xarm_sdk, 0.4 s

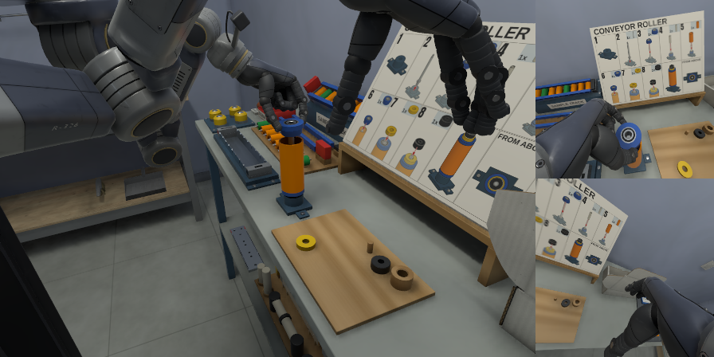R 491 -57 307, 0 0 -100, 100 0 0, 96, tips 15 -12 123, 21 106 124, 4 106 125, -13 107 122, -28 104 102. L 402 278 196, 26 -40 -88, -84 -54 0, 28, tips 15 -17 124, 15 -75 125, 6 -45 63, -10 -43 56, -22 -42 51. Base. Camera 379 -351 412, -4 88 -48, 100 1 -7
right.set_servo_cartesian([490.8, -57.4, 307.2, -179.9, 0.1, 90.0])
right.set_gripper_position(850)
right.move_thumb(14.9, -12.0, 123.1)
right.move_index(21.1, 105.6, 124.2)
right.move_middle(3.9, 106.3, 125.3)
right.move_ring(-12.6, 106.7, 121.6)
right.move_little(-28.1, 104.4, 102.2)
left.set_servo_cartesian([401.6, 278.3, 196.3, -179.8, -28.6, -57.2])
left.set_gripper_position(248)
left.move_thumb(14.8, -16.7, 124.4)
left.move_index(15.1, -74.6, 125.4)
left.move_middle(6.2, -44.9, 62.7)
left.move_ring(-10.0, -42.9, 55.8)
left.move_little(-21.8, -41.7, 51.3)
base.move(0.0, 0.0, 0.0)

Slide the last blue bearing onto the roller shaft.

right.set_servo_cartesian([490.9, -57.5, 307.1, -179.9, 0.1, 90.0])
left.set_servo_cartesian([401.1, 278.5, 190.3, -179.8, -28.6, -57.2])
left.set_gripper_position(113)
left.move_thumb(15.9, -34.9, 121.3)
left.move_index(17.0, -57.3, 122.1)
left.move_middle(6.2, -44.9, 62.6)
left.move_ring(-10.3, -42.3, 56.0)
left.move_little(-21.3, -41.3, 51.7)
base.move(0.1, 0.1, 0.0)
